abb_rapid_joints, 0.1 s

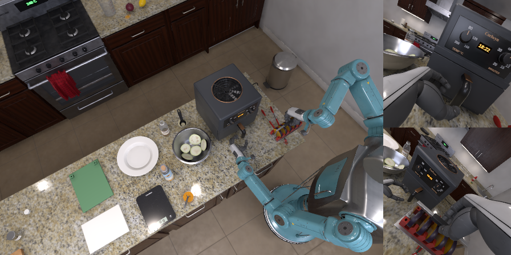R joints 119 37 -98 127 78 -100 113, 409 -156 307, 0 0 -100, 89 -45 0, 9, tips 15 35 124, 20 58 125, 4 59 125. L joints 37 5 -32 61 78 -29 17, 597 -38 93, 3 -94 -35, -100 -3 0, 46, tips 15 -16 124, 21 -77 125, 4 -78 125. Torso joints 420. Base. Camera 484 526 1418, 28 -33 -90, -85 -52 -8
T_ROB_R: MoveAbsJ [119.3,36.8,-97.7,127.4,78.1,-99.9,113.3], vmax, fine, tool0;
T_ROB_R: g_MoveTo 8.7;
T_ROB_R: Set_thumb [14.7,34.7,124.1];
T_ROB_R: Set_index [20.2,58.1,125.3];
T_ROB_R: Set_middle [4.5,58.6,125.4];
T_ROB_L: MoveAbsJ [37.5,5.3,-31.6,61.5,77.7,-29.3,17.2], vmax, fine, tool0;
T_ROB_L: g_MoveTo 46.1;
T_ROB_L: Set_thumb [14.6,-16.2,124.0];
T_ROB_L: Set_index [21.0,-76.9,125.2];
T_ROB_L: Set_middle [4.2,-77.6,125.1];
Set_torso [419.6];
Set_base [0.0,0.0,0.0];

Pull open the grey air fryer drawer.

T_ROB_R: MoveAbsJ [119.5,36.8,-97.4,127.3,78.5,-100.0,113.1], vmax, fine, tool0;
T_ROB_R: g_MoveTo 0.0;
T_ROB_R: Set_thumb [16.9,53.8,117.0];
T_ROB_R: Set_index [20.1,45.9,120.9];
T_ROB_R: Set_middle [4.2,51.2,122.3];
T_ROB_L: MoveAbsJ [37.6,4.9,-31.5,61.1,77.6,-29.3,17.0], vmax, fine, tool0;
T_ROB_L: g_MoveTo 46.0;
T_ROB_L: Set_thumb [14.6,-16.0,124.0];
T_ROB_L: Set_index [21.0,-77.5,125.0];
T_ROB_L: Set_middle [4.2,-76.9,125.4];
